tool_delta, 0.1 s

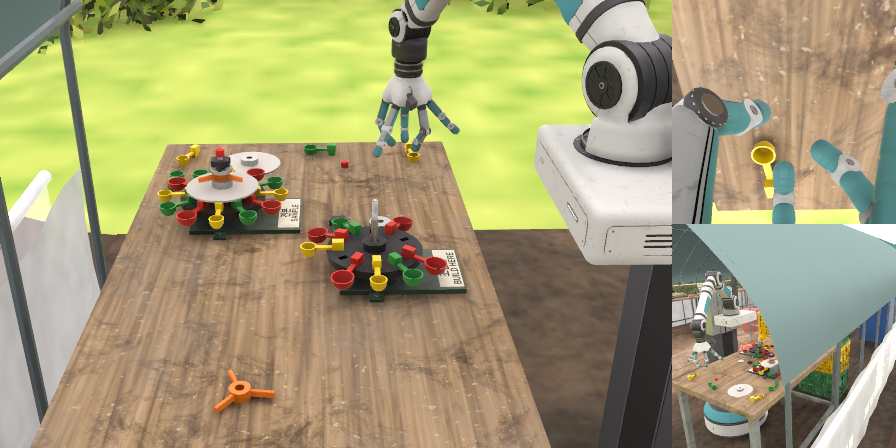R 148 651 1658, 0 100 -1, -59 1 81, 44, tips 0 -30 147, 108 -35 133, 18 24 147, -18 24 147, -111 -36 131. Base. Camera 722, 0 46 89, 100 1 0

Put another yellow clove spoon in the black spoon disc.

R461542510499500529499t500499500i504499496m500500500r501500500l498499498
